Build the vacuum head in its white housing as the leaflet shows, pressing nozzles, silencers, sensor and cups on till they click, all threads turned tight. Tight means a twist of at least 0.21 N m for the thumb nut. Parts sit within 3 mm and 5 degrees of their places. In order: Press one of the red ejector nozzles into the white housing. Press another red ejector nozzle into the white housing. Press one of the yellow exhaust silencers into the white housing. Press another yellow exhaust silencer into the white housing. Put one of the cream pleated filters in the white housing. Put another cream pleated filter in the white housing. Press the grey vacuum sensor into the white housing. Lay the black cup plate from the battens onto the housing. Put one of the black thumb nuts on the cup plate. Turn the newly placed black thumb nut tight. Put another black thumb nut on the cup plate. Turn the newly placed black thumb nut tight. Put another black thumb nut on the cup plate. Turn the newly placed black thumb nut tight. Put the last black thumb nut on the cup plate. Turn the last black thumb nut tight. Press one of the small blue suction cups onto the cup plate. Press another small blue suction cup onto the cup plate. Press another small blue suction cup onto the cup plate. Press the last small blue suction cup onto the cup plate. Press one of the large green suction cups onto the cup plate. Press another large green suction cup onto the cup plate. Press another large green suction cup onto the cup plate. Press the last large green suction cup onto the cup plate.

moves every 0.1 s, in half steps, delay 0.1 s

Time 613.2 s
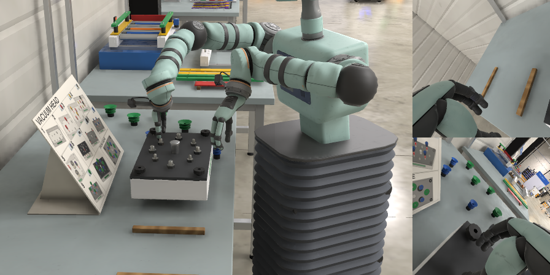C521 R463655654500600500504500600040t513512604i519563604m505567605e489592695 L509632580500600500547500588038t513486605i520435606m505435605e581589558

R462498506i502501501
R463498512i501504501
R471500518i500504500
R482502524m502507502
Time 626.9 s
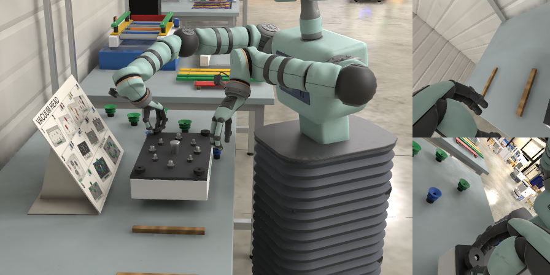C521 R459657664500600501570499571019t505525603i520555605m506557604e482598705 L509633580500600500547500588038t513486605i520435606m505435605e582589558

R502496504497452500500t500499500i500501500m500501500
R505496504497440500500t500499500i500501500
R505496504500444500500t499499500i500501500m500502500
R502498504500466500500t499498500i500502500m500503500e502494497
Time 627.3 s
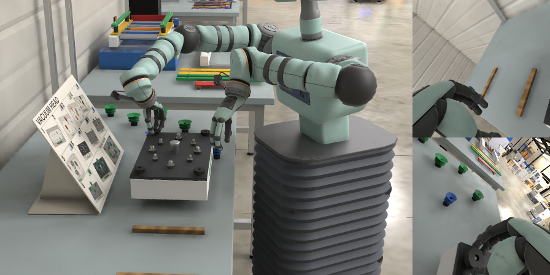C521 R459657664500600500540500592023t505522603i521557605m506558604e483593704 L509633580500600500547500588038t513486605i520435606m505435605e582589558

R500498503500488500500t501494500i500506500m500506500
Rt505490500i500508500m500507500
Rt506493501i500505500m500504501
Rt505497501m500501501
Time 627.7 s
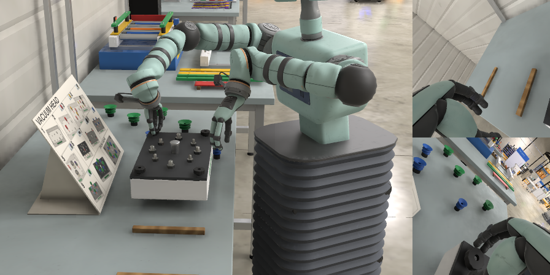C521 R459657664500600500530500595036t508515603i521564605m506565605e483593704 L509633580500600500547500588038t513486605i520435606m505435605e582589558

Rt503500501
R502494504t502501500i499500500
R502486504
R502476504t501500500
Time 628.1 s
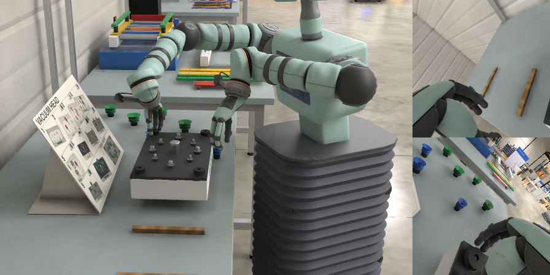C521 R459656664500600500531500595038t512514604i520565605m506565605e483592704 L509633580500600500547500588038t513486605i520435606m505435605e582589558

R502466507
R503458510
R501466516500502500500
R499478522
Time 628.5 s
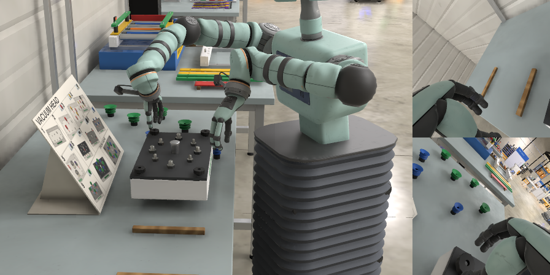C521 R459649665500600500531500595038t512514604i520565605m506565605e483587706 L509633580500600500547500588038t513486605i520435606m505435605e582589558

R496488532500504500500
R495496546500504500500t500497500i500503500m500503500
R492510567500506500500t500495500i500505500m500505500e476506560
R488524584500510500500m500505500e471520576
